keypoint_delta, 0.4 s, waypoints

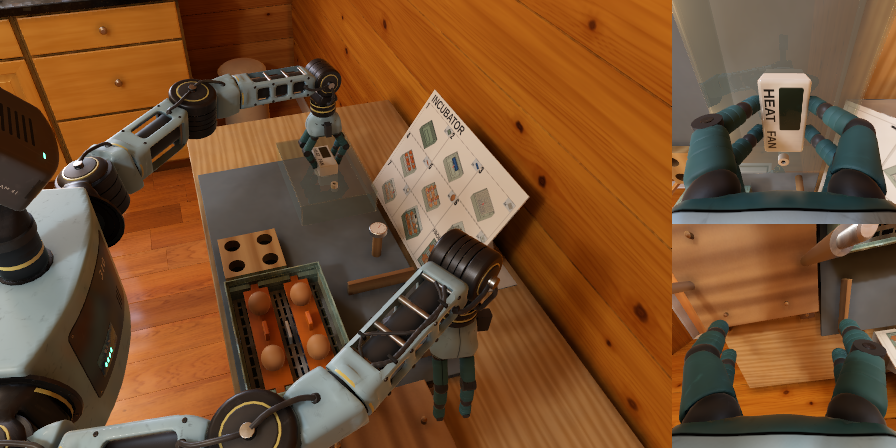R 154 700 448, 0 100 0, -12 0 99, 112, tips 19 -66 131, 19 66 131, -19 66 131, -19 -66 131. L -28 817 1133, 0 100 1, 96 0 29, 41, tips 19 29 130, 19 -29 131, -19 -29 131, -19 29 131. Base. Camera 925, 0 68 74, 100 0 0

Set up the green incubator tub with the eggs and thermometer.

R499499499501501500501500500 L491424432486499497514500505t500477493i500533487m500533487r500466486 B500500500
